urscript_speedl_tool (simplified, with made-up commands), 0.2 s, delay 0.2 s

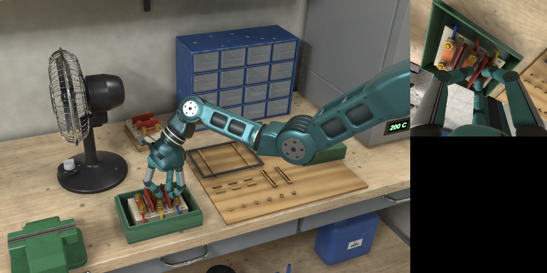R -86 754 937, -3 100 -1, 93 3 37, 16, tips 0 -19 152, 13 7 151, -13 8 151. Base. Camera 833, 1 53 85, 100 -2 0

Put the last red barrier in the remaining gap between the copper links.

speedl(in_tool([-0.002, 0.000, -0.047, 0.00, 0.00, 0.00]), a=5)
rq_move(224)
set_thumb([0.000, 0.000, 0.000])
set_index([0.002, 0.001, 0.007])
set_middle([-0.003, 0.001, 0.008])
set_base([0.000, 0.000, 0.00])
